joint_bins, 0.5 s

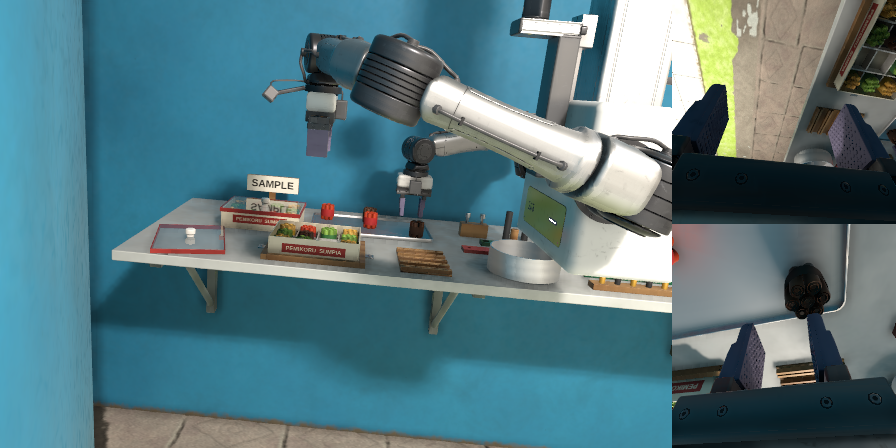R joints 74 107 -86 128 87 -78 111, 271 -517 82, 0 0 -100, -100 1 0, 42. L joints 108 4 -89 78 108 -96 74, 513 -71 288, 0 0 -100, 0 -100 0, 94. Torso joints 281. Base. Camera 443 997 407, 2 -97 -24, -100 -4 8

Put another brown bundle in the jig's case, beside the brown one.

124 140 126 129 129 134 117 113 128 128 128 128 128 128 128 255 128 128 128 128
